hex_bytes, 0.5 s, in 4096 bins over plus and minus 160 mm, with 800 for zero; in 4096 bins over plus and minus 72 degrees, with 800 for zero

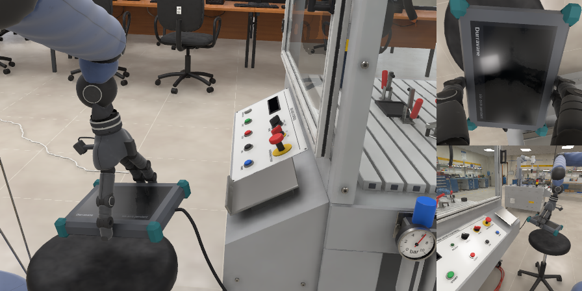R -173 507 888, 19 98 3, 29 -9 95, 152, tips 0 -97 174, 15 95 175, -15 95 175. Camera 1196, 2 38 93, 100 -4 0

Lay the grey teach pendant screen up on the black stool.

A396BCA4B8788FC722002800800800800800800800800800
